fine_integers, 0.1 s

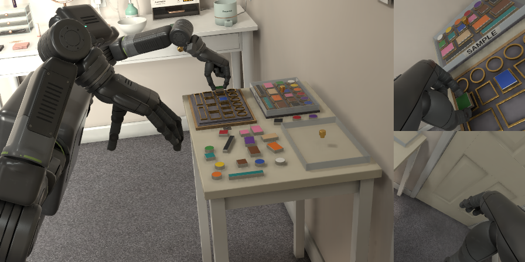R 368 -328 263, 0 0 -100, 100 0 0, 96, tips 15 -12 123, 21 106 124, 4 106 125, -13 107 122, -28 104 102. L 542 480 45, 3 0 -100, -100 -9 -3, 12, tips 15 -27 125, 15 -63 126, 6 -45 63, -10 -43 56, -22 -41 51. Base. Camera 478 -1168 684, -1 90 -44, 100 -2 -8
36807,-32793,26349,-22203,-22195,9,9600,1494,-1202,12307,2112,10563,12425,394,10631,12533,-1255,10666,12163,-2816,10434,10224,54219,48032,4496,-23043,21061,-282,1232,1519,-2689,12471,1516,-6320,12580,607,-4522,6263,-995,-4252,5588,-2162,-4138,5119,0,0,0

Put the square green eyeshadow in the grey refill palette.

36810,-32777,26348,-22206,-22198,-6,9600,1492,-1200,12307,2112,10562,12425,393,10631,12533,-1256,10666,12164,-2816,10434,10224,54200,48068,4352,-22958,21164,-281,0,1599,-3656,12272,1651,-5381,12337,596,-4525,6255,-1045,-4208,5621,-2089,-4052,5204,-2,18,-1
